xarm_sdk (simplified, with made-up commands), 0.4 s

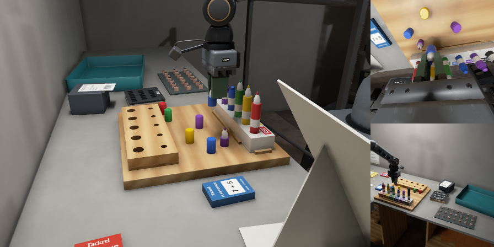R 425 -122 151, 0 0 -100, 6 -100 0, 13. Base. Camera 610 550 386, -14 -90 -42, -99 16 -2
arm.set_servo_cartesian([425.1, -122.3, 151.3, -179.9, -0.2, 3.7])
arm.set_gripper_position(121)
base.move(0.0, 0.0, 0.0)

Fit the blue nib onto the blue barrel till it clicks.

arm.set_servo_cartesian([369.7, -185.2, 196.0, -180.1, 0.1, 3.7])
arm.set_gripper_position(2)
